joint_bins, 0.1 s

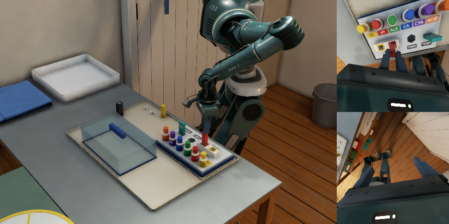R joints -7 118 27 128 124 -87 46, 306 -294 350, 0 0 -100, 0 -100 0, 110. L joints 44 122 -82 137 82 -51 32, 177 441 123, 0 0 -100, 21 -98 1, 16. Torso joints 438. Base. Camera 353 1710 985, -2 -85 -53, -100 3 0

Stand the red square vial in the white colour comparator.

128 128 128 128 128 128 128 255 127 127 127 127 126 129 129 1 128 128 128 128
